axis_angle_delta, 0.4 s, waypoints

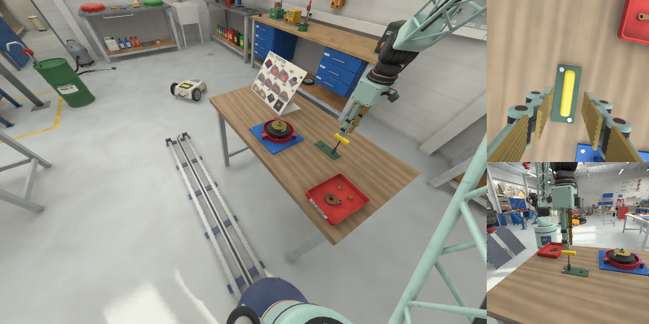R 833 170 177, 0 0 -100, -90 43 0, 45. Base. Camera 43 252 696, 52 34 -78, 55 -83 0

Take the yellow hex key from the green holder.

position: 0.1 -0.1 -5.0; rotation: 0.00 0.00 1.00 0.5
base: 0.0 0.0 0.0
